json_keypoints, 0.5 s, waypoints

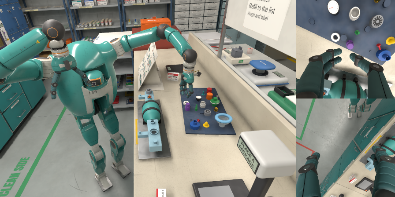R 384 -214 324, 0 0 -100, 0 100 0, 126, tips 0 -75 146, 12 74 147, -12 74 147. L 529 362 114, -2 0 -100, 93 -36 -2, 19, tips 0 19 145, 12 -17 146, -12 -18 146. Base. Camera 1110 -392 694, -66 52 -54, 65 76 -5
{"right": {"points": [384.4, -213.9, 444.3, 384.1, -287.1, 324.4, 384.2, -141.0, 324.2], "thumb": [0.0, -74.9, 145.6], "index": [11.5, 73.6, 146.7], "middle": [-11.5, 73.6, 146.7]}, "left": {"points": [531.6, 362.1, 234.0, 547.5, 355.0, 113.7, 511.3, 368.9, 114.3], "thumb": [0.0, 18.6, 145.1], "index": [11.5, -17.1, 146.2], "middle": [-11.5, -17.6, 146.1]}, "base": [0.0, 0.0, 0.000]}

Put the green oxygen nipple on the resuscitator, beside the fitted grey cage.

{"right": {"points": [384.3, -213.8, 444.3, 383.9, -287.0, 324.4, 384.0, -140.9, 324.3]}, "left": {"points": [589.6, 396.0, 201.0, 603.7, 385.1, 80.7, 571.8, 408.5, 81.3], "thumb": [0.0, 19.1, 145.2], "index": [11.5, -17.7, 146.3], "middle": [-11.5, -18.1, 146.2]}}
